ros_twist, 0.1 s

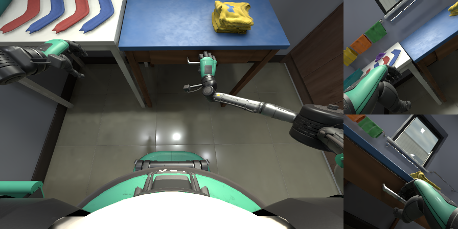R 652 -154 662, 77 0 -64, 64 -1 77, 30, tips 15 24 124, 21 70 125, 4 70 125, -13 70 121, -28 72 109. L 497 331 819, 25 -5 -97, -97 0 -25, 68, tips 15 -5 124, 21 -88 125, 4 -88 126, -13 -88 122, -27 -89 109. Base. Head 0 56. Camera 162 0 1179, 36 0 -93, 0 -100 0

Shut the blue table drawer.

right_twist: {linear: {x: -0.037, y: -0.002, z: 0.032}, angular: {x: 0.00, y: 0.00, z: 0.00}}
right_gripper: {position: 0.034}
right_thumb: {thumb_x: 0.000, thumb_y: 0.000, thumb_z: 0.000}
right_index: {index_x: 0.000, index_y: 0.000, index_z: 0.000}
right_middle: {middle_x: 0.000, middle_y: 0.000, middle_z: 0.000}
right_ring: {ring_x: 0.000, ring_y: 0.000, ring_z: 0.000}
right_little: {little_x: 0.000, little_y: 0.000, little_z: 0.000}
left_twist: {linear: {x: 0.000, y: 0.000, z: 0.000}, angular: {x: 0.00, y: 0.00, z: 0.00}}
left_gripper: {position: 0.069}
left_thumb: {thumb_x: 0.000, thumb_y: 0.000, thumb_z: 0.000}
left_index: {index_x: 0.000, index_y: 0.000, index_z: 0.000}
left_middle: {middle_x: 0.000, middle_y: 0.000, middle_z: 0.000}
left_ring: {ring_x: 0.000, ring_y: 0.000, ring_z: 0.000}
left_little: {little_x: 0.000, little_y: 0.000, little_z: 0.000}
cmd_vel: {linear: {x: 0.000, y: 0.000}, angular: {z: 0.00}}
head: {pan: 0.00, tilt: 0.00}
